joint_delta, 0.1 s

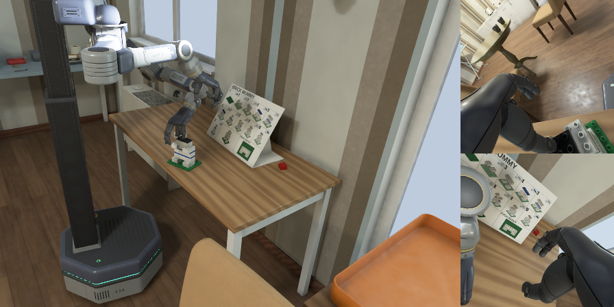R joints 97 88 -90 121 75 -56 22, 400 -339 325, 0 0 -100, 99 10 0, 53, tips 15 13 124, 24 81 125, 6 81 125, -10 40 66, -21 39 60. L joints -35 55 -45 36 80 -83 -94, 301 -242 141, -9 -8 -99, 84 53 -12, 80, tips 15 3 124, 24 -92 126, 6 -92 125, -10 -40 66, -21 -39 59. Torso joints 656. Base. Camera -34 -1512 765, 38 80 -46, 92 -40 6

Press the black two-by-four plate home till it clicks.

R497502503495506498497499t500500500i500500500m500500500r500500500l500500500 L491493518440526497442484t500490501i500500500m500500500r500500500l500500500 T498 B500500500
